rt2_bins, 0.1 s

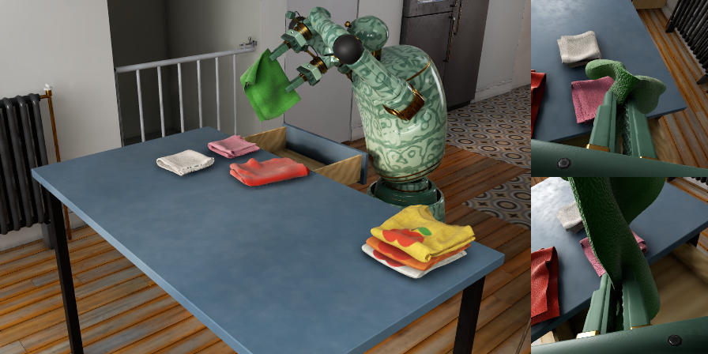R 516 35 1005, 84 12 -54, 11 -99 -5, 8. L 576 35 1123, 81 11 -57, 10 -99 -5, 8. Base. Camera 964 2068 1553, -16 -90 -40, -98 17 0

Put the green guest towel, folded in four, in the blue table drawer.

0 124 130 125 127 132 130 255 126 131 124 126 133 130 243 128 128 128
